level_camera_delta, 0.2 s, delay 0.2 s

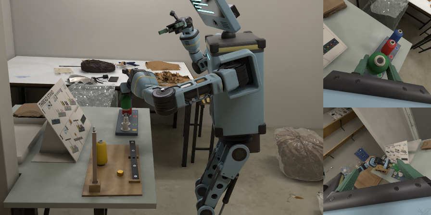R 50 214 1988, -52 13 -84, -74 41 53, 110. L -164 550 1705, -33 72 61, 87 0 49, 47. Base. Camera 724, 2 33 94, 100 -5 0

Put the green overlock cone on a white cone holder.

R500500500 L501511499499500500490 B500500500
